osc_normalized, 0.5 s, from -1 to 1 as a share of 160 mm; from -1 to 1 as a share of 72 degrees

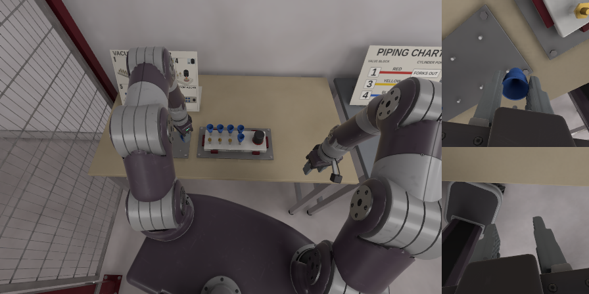R 421 -188 173, 0 0 -100, 53 -85 0, 44. L 409 355 116, -1 0 -100, -44 -90 0, 31. Base. Camera 5 25 893, 46 18 -87, 36 -93 0

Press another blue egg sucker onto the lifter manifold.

[-0.001, -0.002, 0.000, 0.000, 0.000, 0.000, 0.07, 0.283, -0.629, 0.073, 0.007, 0.002, 0.001, 0.46, 0.000, 0.000, 0.000]
